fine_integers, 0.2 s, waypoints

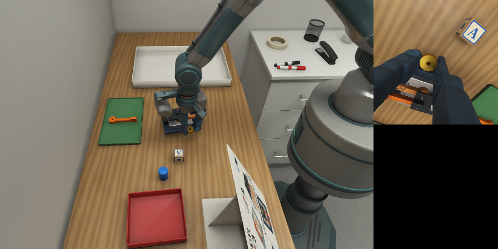R 522 228 67, 0 0 -100, 72 69 0, 24. Base. Camera 282 788 736, 27 -63 -73, -91 -42 3
52248,22830,6713,12288,28881,-44,2445,0,0,0

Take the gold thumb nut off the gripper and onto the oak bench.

51883,23122,3091,13716,28263,31,1404,0,-2,1
